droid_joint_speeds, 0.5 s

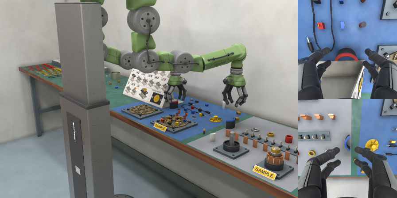R joints 18 1 70 28 137 124 28, 539 -347 136, 0 0 -100, -1 100 0, 36, tips 18 -26 146, 18 26 147, -18 26 147, -18 -26 146. L joints -17 -1 56 38 39 -116 53, 524 66 59, -2 0 -100, -100 5 2, 85, tips 18 51 147, 18 -51 147, -18 -51 147, -18 50 147. Torso joints 754. Base. Camera -737 -1246 641, 60 74 -30, 78 -63 -2

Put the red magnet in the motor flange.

[0.00, 0.00, 0.00, 0.00, 0.00, 0.00, 0.00, 0.72, 0.000, 0.000, 0.000, 0.000, 0.000, 0.000, 0.000, 0.000, 0.000, 0.000, 0.000, 0.000, 0.00, 0.08, -0.19, -0.04, -0.12, 0.22, -0.12, 0.32, 0.000, 0.000, 0.000, 0.000, 0.000, 0.000, 0.000, 0.000, 0.000, 0.000, 0.000, 0.000, 0.000, 0.000, 0.000, 0.000]
